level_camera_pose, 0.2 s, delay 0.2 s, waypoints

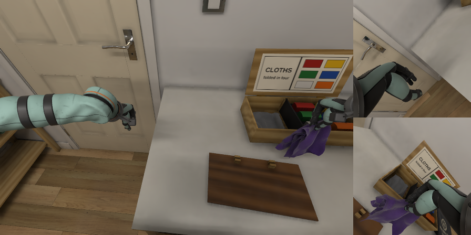R 393 364 310, 2 100 0, 14 0 99, 0, tips 11 30 104, 18 40 105, 7 43 106. L -171 442 386, 0 100 0, -10 0 -99, 22, tips 13 -22 104, 18 -57 105, 3 -56 105. Base. Head 5 38. Camera 565, -1 73 68, 100 1 0
R598591327502600500514500599000t500500500i500500500m500500500 L457611346500600500490500401022t500500500i500500500m500500500 B500500500 E500500

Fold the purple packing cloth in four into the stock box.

R603592326500600500522500598000t506527487i498485491m497490494 E501498
